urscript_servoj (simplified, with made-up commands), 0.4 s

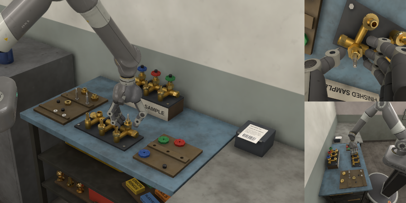R joints 2 39 14 108 -27 40 -139, 575 86 71, 0 0 -100, -88 48 0, 42, tips 0 -34 175, 30 32 178, 0 32 178, -30 32 178. Torso joints 810. Base. Camera 324 -1283 917, 22 85 -48, 97 -24 2
servoj([0.0387, 0.6891, 0.2524, 1.8849, -0.4706, 0.7001, -2.4229])
rq_move(184)
set_thumb([0.000, -0.034, 0.175])
set_index([0.030, 0.032, 0.178])
set_middle([0.000, 0.032, 0.178])
set_ring([-0.030, 0.032, 0.178])
set_torso([0.810])
set_base([0.000, 0.000, 0.0000])

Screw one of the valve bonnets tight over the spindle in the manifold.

servoj([0.0322, 0.6892, 0.2444, 1.8838, -0.4616, 0.6992, -2.3970])
rq_move(226)
set_thumb([0.000, -0.022, 0.175])
set_index([0.030, 0.018, 0.178])
set_middle([0.000, 0.019, 0.178])
set_ring([-0.030, 0.018, 0.178])
set_base([0.000, 0.000, -0.0002])
